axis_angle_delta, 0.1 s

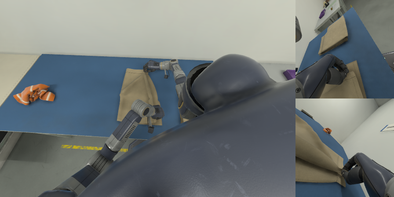R 566 -388 245, 49 32 -81, 53 62 57, 0, tips 17 48 120, 16 61 126, 4 57 125, -12 51 122, -28 53 110. L 199 -193 253, 9 11 -99, 37 92 13, 0, tips 15 -52 119, 22 -56 125, 5 -56 124, -12 -52 122, -28 -54 109. Base. Head -37 63. Camera 83 -40 901, 36 -27 -89, -60 -80 0

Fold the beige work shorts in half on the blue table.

right position: -0.2 0.0 -0.1; thumb: 0.3 2.3 -1.3; index: 0.4 -2.5 -1.0; middle: 0.0 -1.0 -0.5; ring: 0.0 0.0 0.0; little: 0.0 0.0 0.0
left position: -0.6 -0.4 -0.2; thumb: 0.4 -2.1 -1.3; index: -0.2 1.8 -0.8; middle: 0.0 0.8 -0.4; ring: 0.0 0.0 0.0; little: 0.0 0.0 0.0
base: 0.0 0.0 0.0
